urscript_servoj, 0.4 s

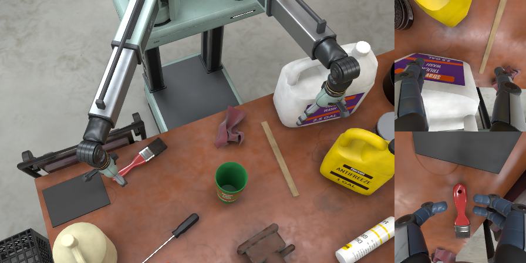R joints 36 89 224 6 -96 127, 563 -504 34, -5 17 -98, -95 -30 -1, 43, tips 0 -31 129, 12 29 130, -12 29 130. L joints 0 103 229 0 -103 90, 683 170 195, 0 0 -100, 0 -100 0, 126, tips 0 75 145, 12 -74 147, -12 -74 147. Torso joints 681. Camera 1124 -433 1362, -41 16 -90, 38 93 0
servoj([0.6208, 1.5456, 0.224, 0.1099, -1.6825, 2.2163]) # right
rq_move(169) # right
set_thumb([0.000, -0.031, 0.129]) # right
set_index([0.012, 0.029, 0.130]) # right
set_middle([-0.012, 0.029, 0.130]) # right
servoj([0.0003, 1.8012, 0.229, -0.0009, -1.8004, 1.5690]) # left
rq_move(0) # left
set_thumb([0.000, 0.075, 0.145]) # left
set_index([0.012, -0.074, 0.147]) # left
set_middle([-0.012, -0.074, 0.147]) # left
set_torso([0.681])

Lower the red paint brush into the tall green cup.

servoj([0.6218, 1.4993, 0.226, 0.1092, -1.6367, 2.2103]) # right
rq_move(168) # right
